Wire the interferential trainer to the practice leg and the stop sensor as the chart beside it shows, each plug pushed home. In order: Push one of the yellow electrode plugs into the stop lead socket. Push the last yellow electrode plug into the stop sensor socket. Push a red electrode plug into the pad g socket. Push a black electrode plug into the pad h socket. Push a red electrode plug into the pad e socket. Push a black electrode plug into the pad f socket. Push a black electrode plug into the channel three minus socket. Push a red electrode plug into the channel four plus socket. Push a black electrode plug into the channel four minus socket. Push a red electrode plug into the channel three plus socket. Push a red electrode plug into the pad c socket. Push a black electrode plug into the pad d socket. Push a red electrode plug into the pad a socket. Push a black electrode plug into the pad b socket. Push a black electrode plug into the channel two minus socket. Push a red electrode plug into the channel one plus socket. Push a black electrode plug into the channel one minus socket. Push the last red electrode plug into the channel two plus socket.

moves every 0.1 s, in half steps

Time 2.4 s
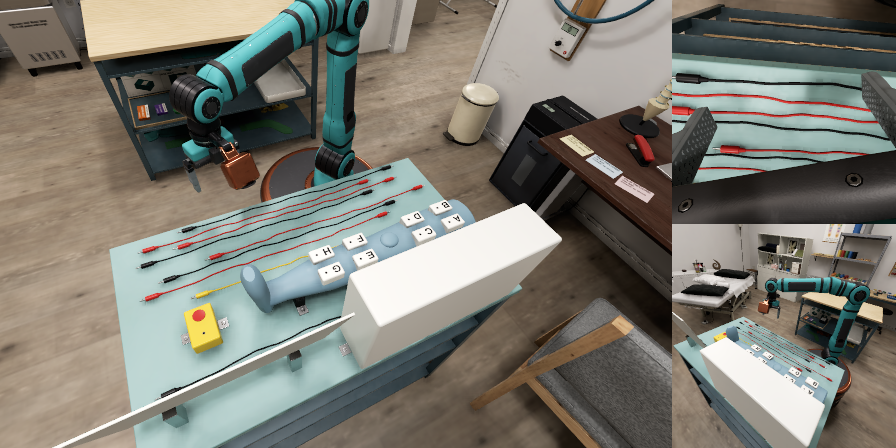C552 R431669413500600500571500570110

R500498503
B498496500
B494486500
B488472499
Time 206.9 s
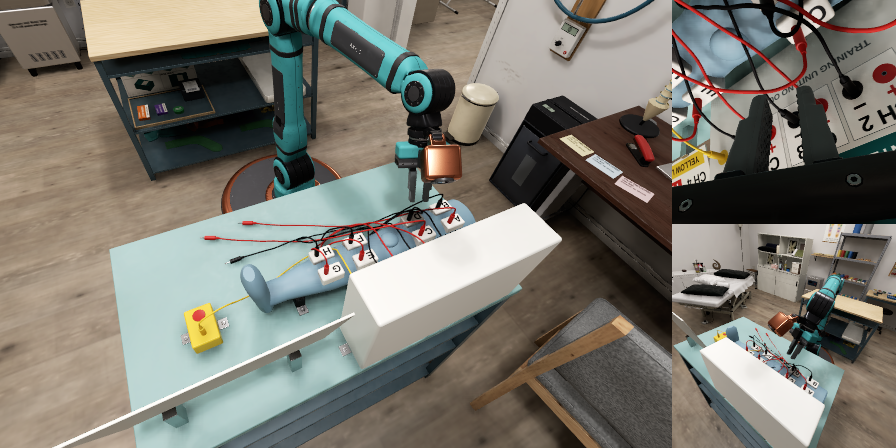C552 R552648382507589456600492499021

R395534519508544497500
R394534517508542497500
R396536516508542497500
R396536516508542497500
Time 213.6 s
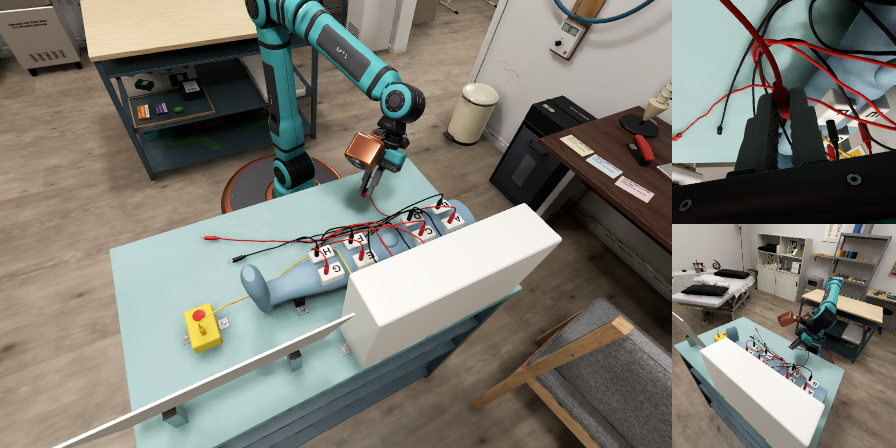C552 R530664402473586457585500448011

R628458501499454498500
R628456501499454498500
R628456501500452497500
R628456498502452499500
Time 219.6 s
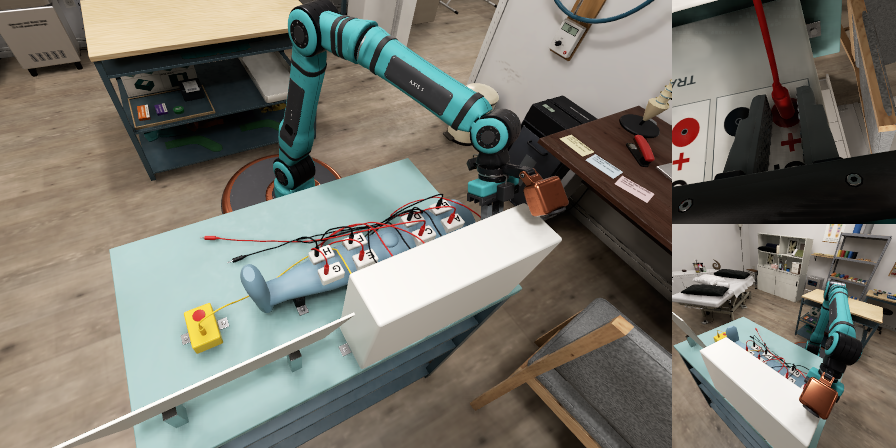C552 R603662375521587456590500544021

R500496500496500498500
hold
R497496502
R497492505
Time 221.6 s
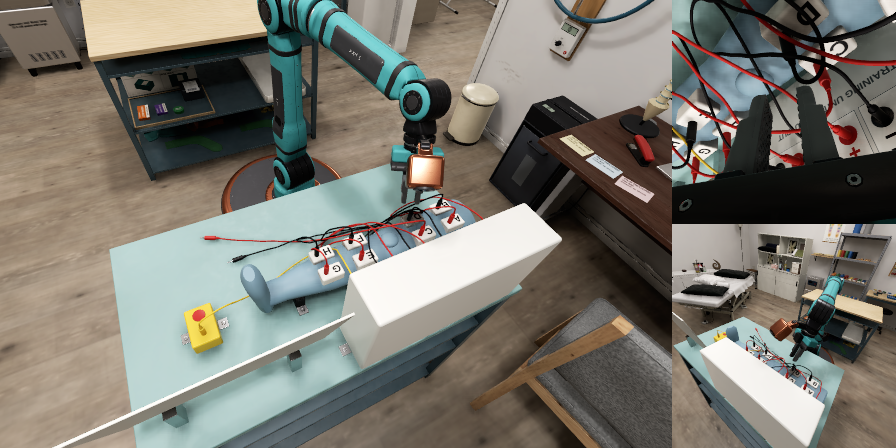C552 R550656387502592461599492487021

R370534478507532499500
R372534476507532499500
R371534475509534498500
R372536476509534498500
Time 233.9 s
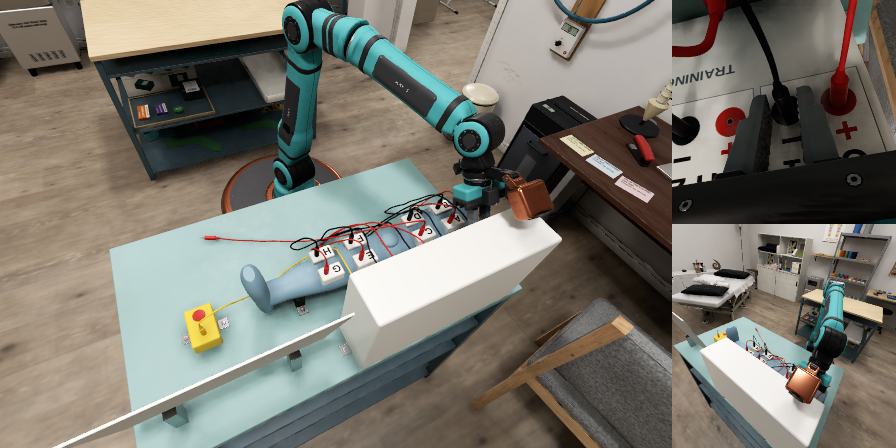C552 R593662370523586454590500544021

R496488508
R493478513500502500500
R485462530500506500500
R476446547502512499500
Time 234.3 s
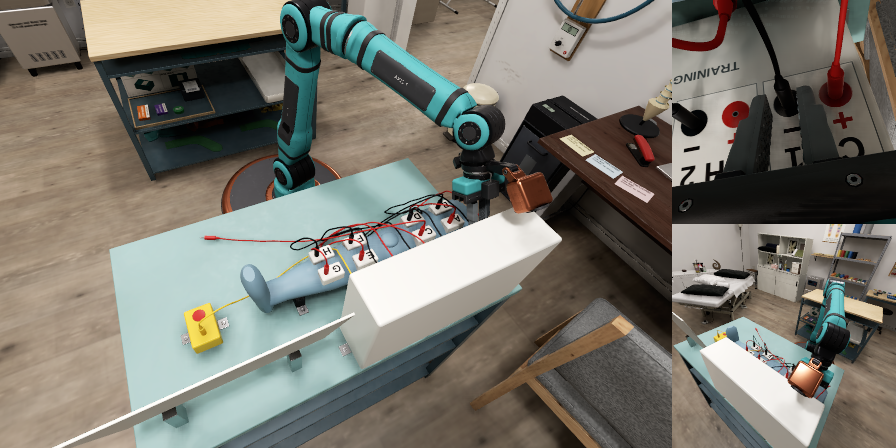C552 R592658373522586454591500542021

R465434566503520498500
R452432578505528496500
R437442575508536497500
R420462560508540497500
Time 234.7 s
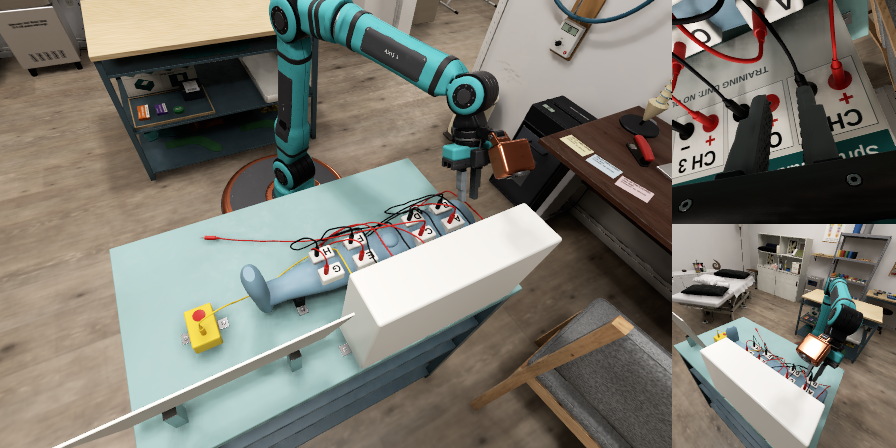C552 R583647386515587453597497525021

R404488540509540495500
R387510518509540495500
R376524504509540495500
R369530496508542497500
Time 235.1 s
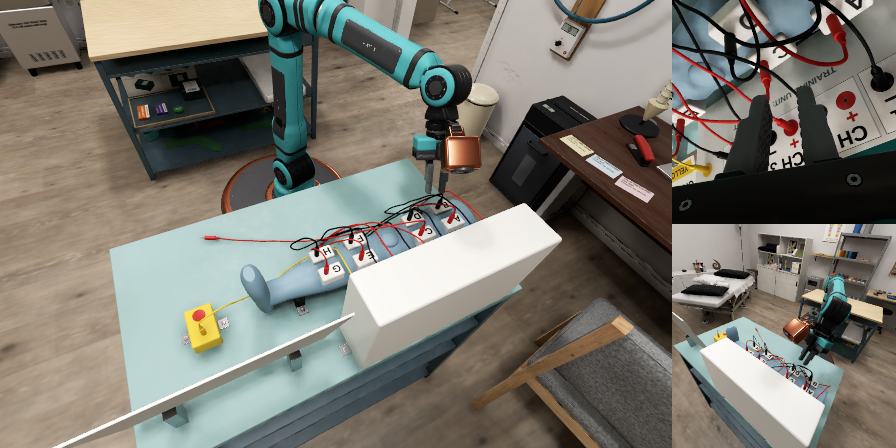C552 R566648389508589455600493503021

R369532496508542497500
R368532497508540497500
R369534496509540498500
R368534494509540498500
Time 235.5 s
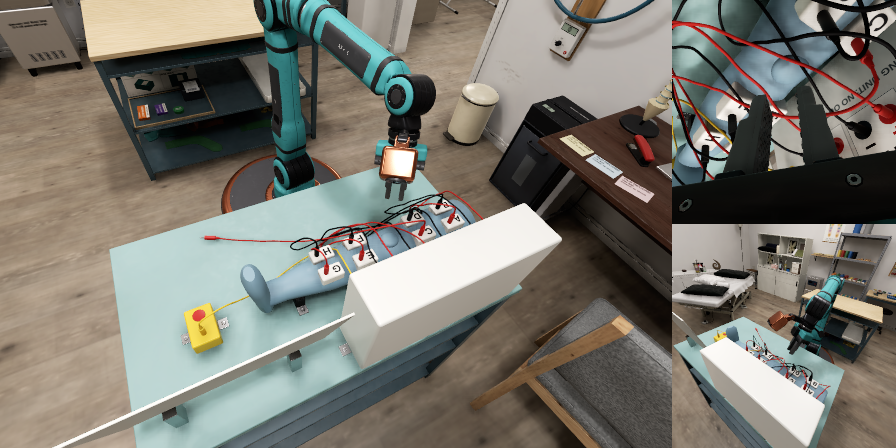C552 R540655389498591459596490474021

R368534494509542498500
R368532494508540497500
R368532497508540497500
R369532496508540497500
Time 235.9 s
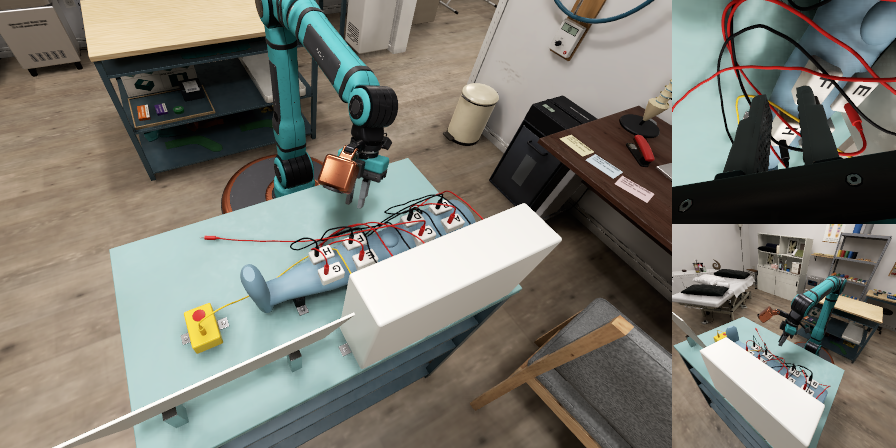C552 R519661388492593464588489454021

R369532496508542497500
R368532494507540499500
R368532494507540499500
R371532495509540498500
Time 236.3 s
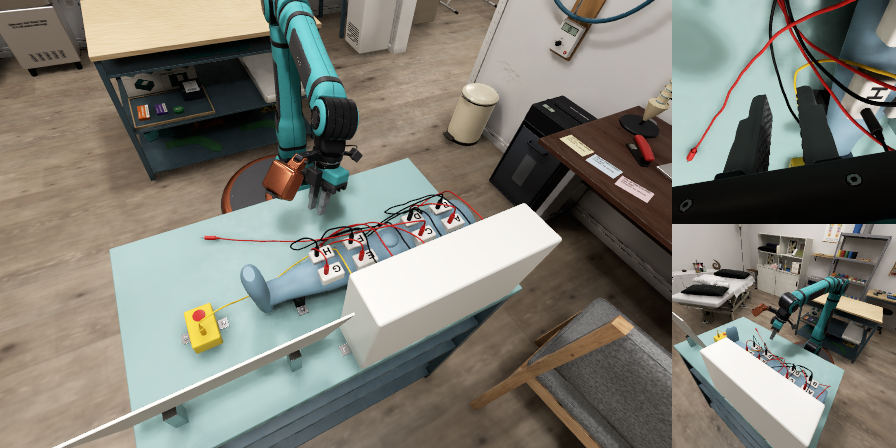C552 R493667387486595473571490430021

R371532495508540497500
R371532495508540497500
R369532496506540498500
R369534496509540498500
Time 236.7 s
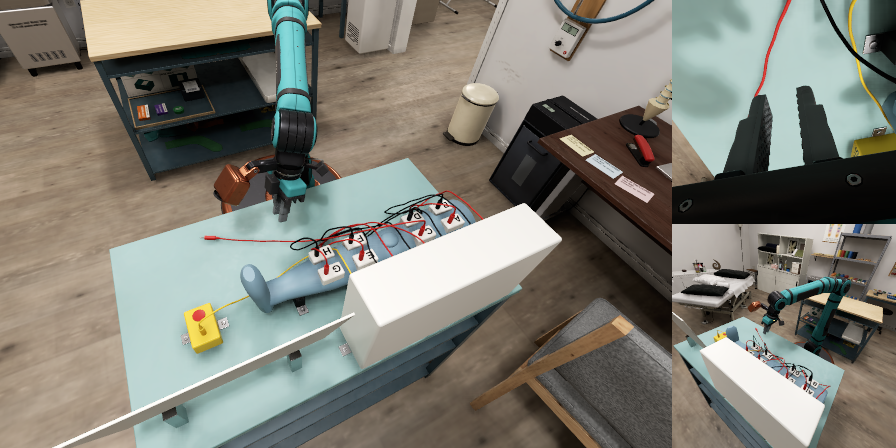C552 R471673386483597481551492414021

R371532495509540498500
R371532495509540498500
R371532495508540497500
R371532495508540497500
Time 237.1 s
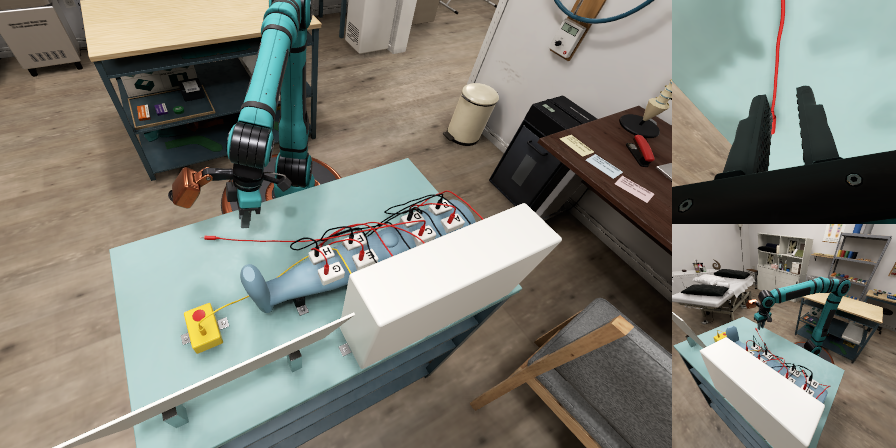C552 R448680385482598491528496404021

R377532495506538498500
R384530495507534499500
R404524497507528499500
R428516499504522499500
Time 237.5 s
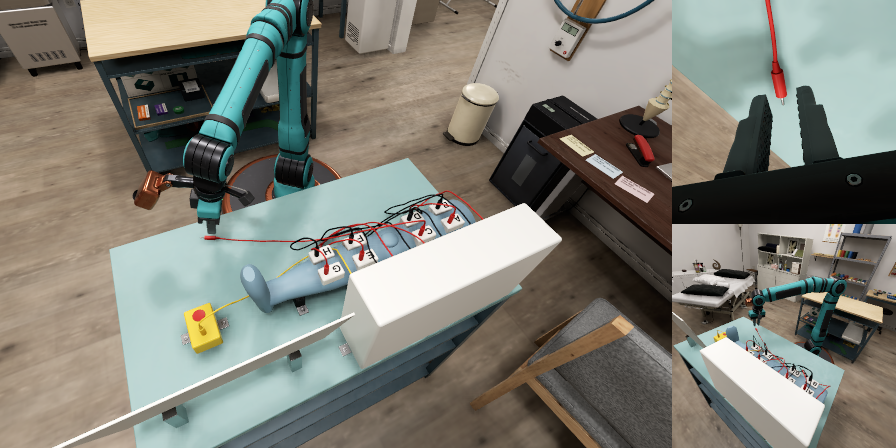C552 R428685384483599499508500400021

R456510499503514500500
R478502502
hold
R498498501
hold
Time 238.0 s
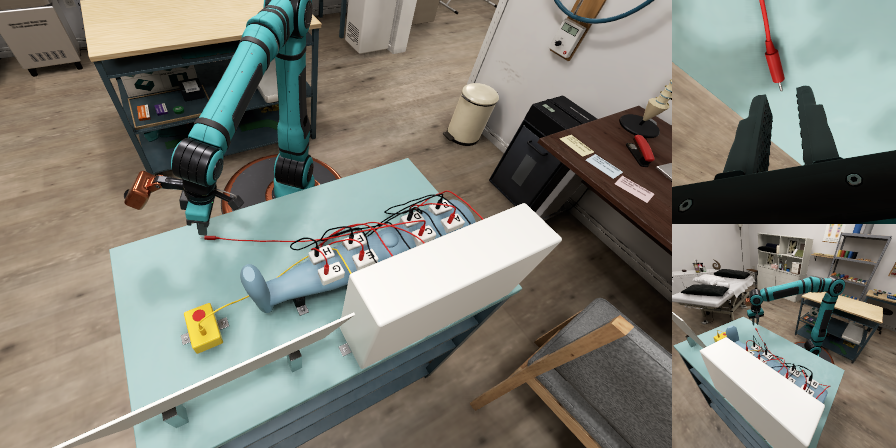C552 R424686384483599500503501400021

hold
R500500503498500504494
R500504503499500508500
R499510506499502518500
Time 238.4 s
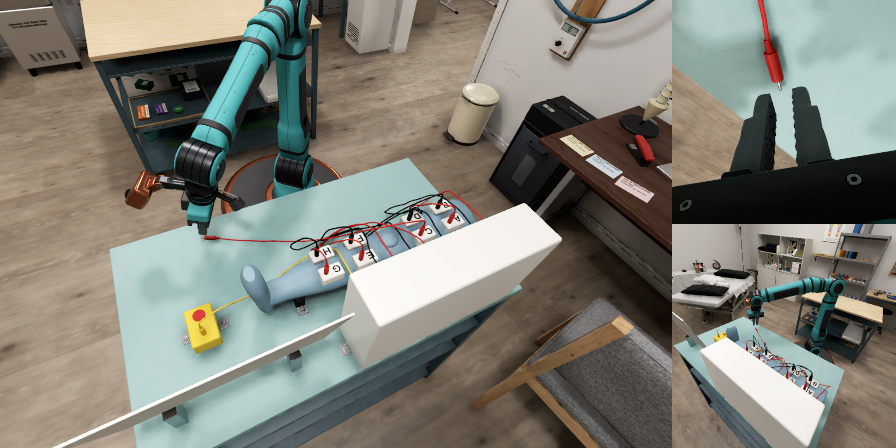C552 R424686384481598500503500400015

R499518506498502527500
R499522508499502534500
R501524507499502537500
R501526507499502534500
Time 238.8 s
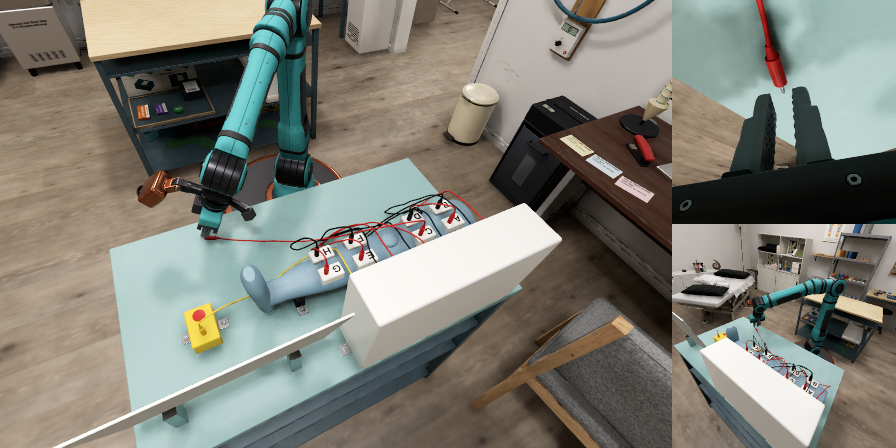C552 R424691385460592500502501400015

R502528506498502527500
R504528505499500518500
R505526503
R507520502499500506500
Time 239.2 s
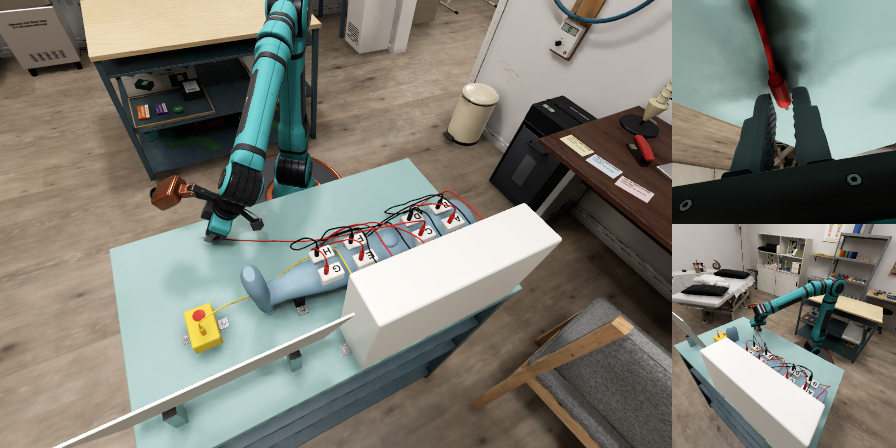C552 R425696385450587500501500400015

R505514503
hold
hold
hold
R500498503499500498485
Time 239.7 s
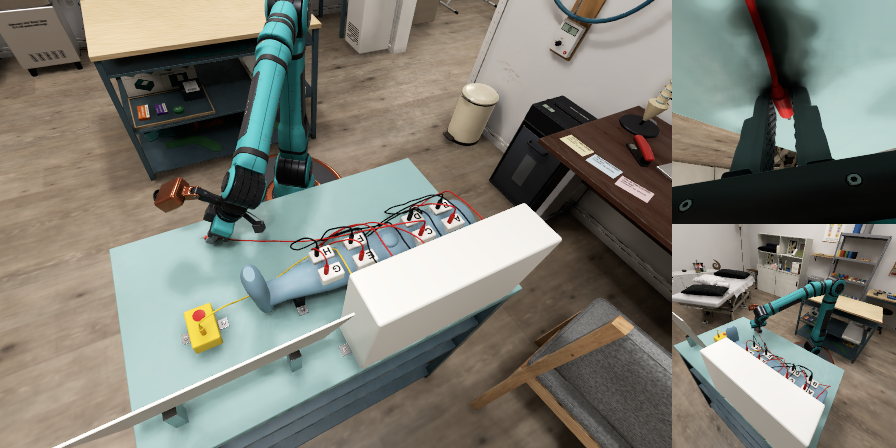C552 R425698385450586500501500400015

hold
hold
hold
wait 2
R502486503
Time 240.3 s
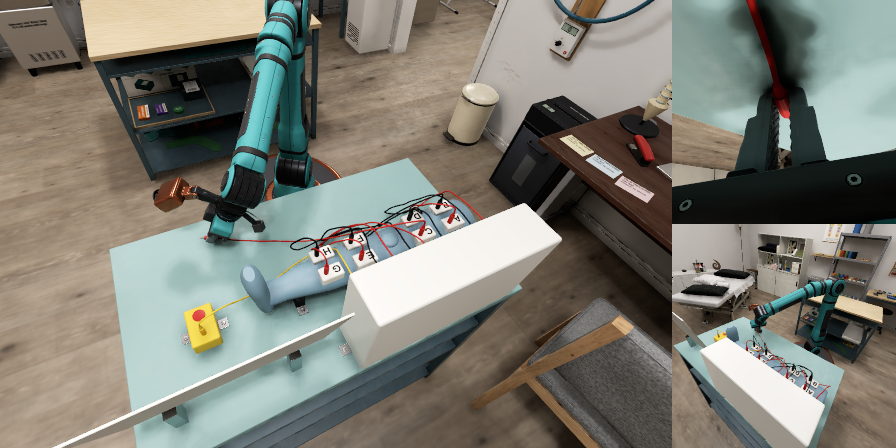C552 R425698385450587499501500400010

R508472504500498500500
R524454504500490500500
R545446505500482500500
R573446509500472500500
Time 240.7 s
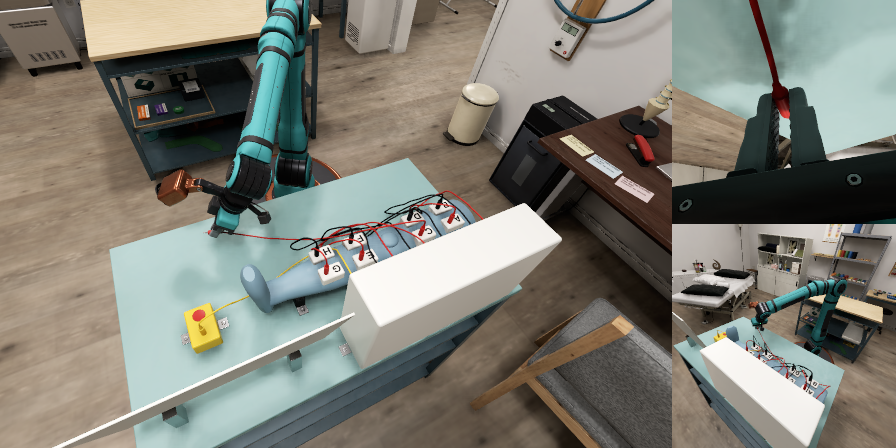C552 R431690385450587496508500400010

R596452511500464500500
R610456513500458500500
R616460511499456498500
R617462512499456498500
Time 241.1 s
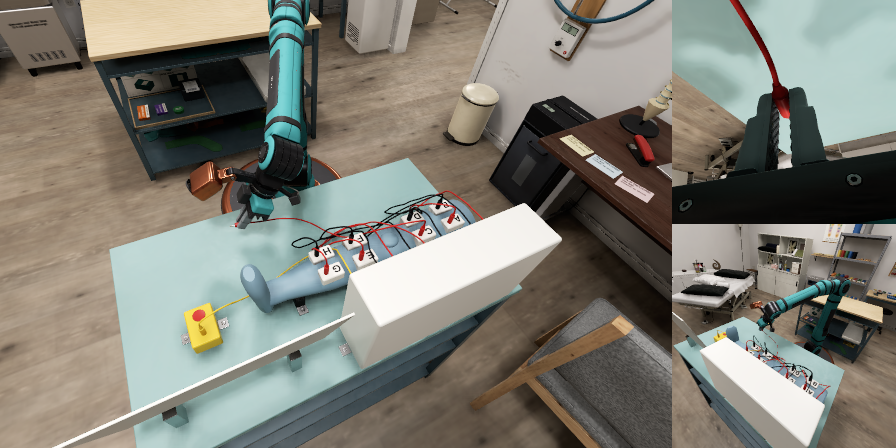C552 R450683387452586483533500406010

R617462512500456497500
R616462511500454497500
R614462509499454498500
R614462509499454498500
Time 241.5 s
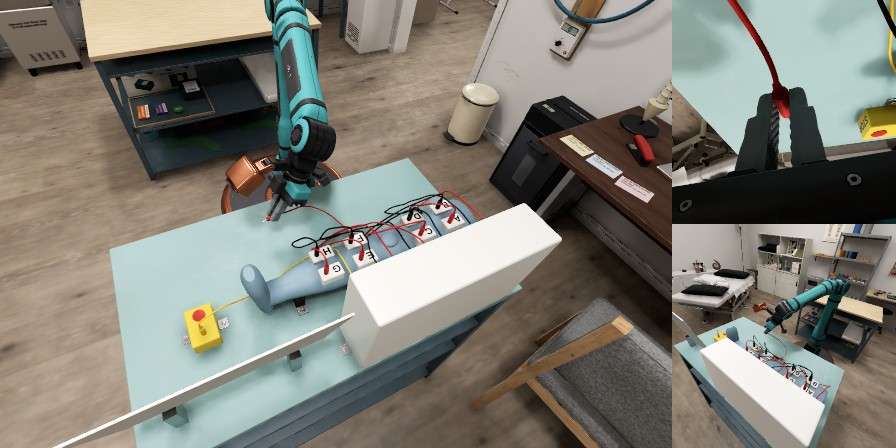C552 R471676389458586471558500418010

R614462509499454498500
R614462509500454497500
R613462508500454497500
R612462506499454498500
